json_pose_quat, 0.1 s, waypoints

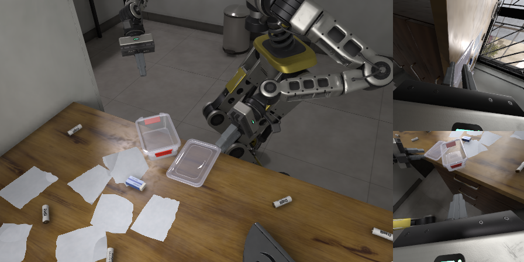R 489 95 466, 3 77 -64, 100 -4 0, 0. L 335 430 390, 83 35 -44, 40 18 90, 17. Camera 573 1011 1007, -20 -72 -67, -95 30 -3
{"right": {"position": [0.489, 0.095, 0.466], "rotation": [0.293, -0.652, -0.629, -0.305], "gripper": 0.000}, "left": {"position": [0.335, 0.430, 0.390], "rotation": [0.293, 0.465, 0.710, 0.441], "gripper": 0.017}}

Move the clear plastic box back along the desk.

{"right": {"position": [0.488, 0.095, 0.467]}, "left": {"position": [0.321, 0.428, 0.396], "rotation": [0.298, 0.465, 0.705, 0.446], "gripper": 0.022}}
